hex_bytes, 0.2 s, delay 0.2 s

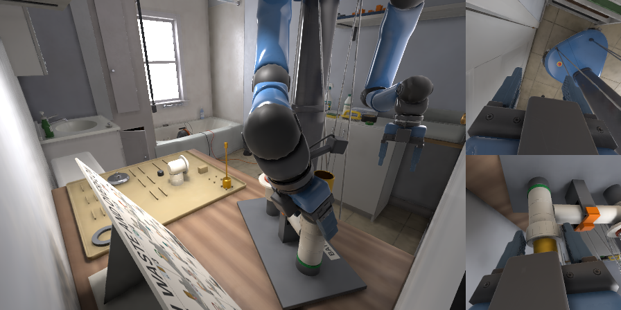R 151 279 339, 45 86 25, -49 1 87, 66. L 507 298 619, -3 99 -12, -77 5 64, 70. Base. Camera 1268, 0 39 92, 100 1 0

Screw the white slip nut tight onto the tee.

7F77FA7FE71380466E6FE800800800800800800416800800800
